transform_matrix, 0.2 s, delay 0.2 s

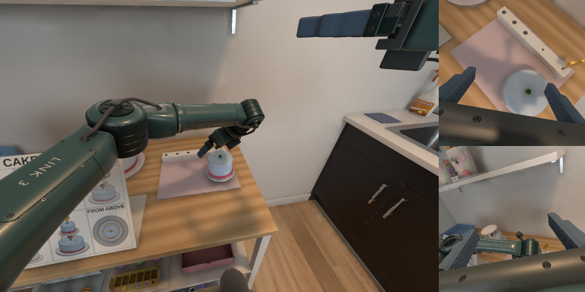R 421 -130 521, 71 70 -7, 70 -71 -4, 110. L 592 61 168, 30 52 -80, 78 -62 -11, 110. Base. Camera 116 6 528, 80 6 -59, 7 -100 0
right matrix: 0.076 0.704 0.706 0.421 0.023 -0.710 0.704 -0.130 0.997 -0.037 -0.070 0.521; gripper: 0.110
left matrix: 0.548 0.779 0.304 0.592 0.588 -0.618 0.522 0.061 0.594 -0.107 -0.797 0.168; gripper: 0.110
base: 0.000 0.000 0.000

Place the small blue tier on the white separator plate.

right matrix: 0.075 0.704 0.706 0.421 0.023 -0.709 0.705 -0.130 0.997 -0.037 -0.070 0.521
left matrix: 0.436 0.835 0.336 0.586 0.656 -0.551 0.516 -0.005 0.616 -0.004 -0.788 0.155
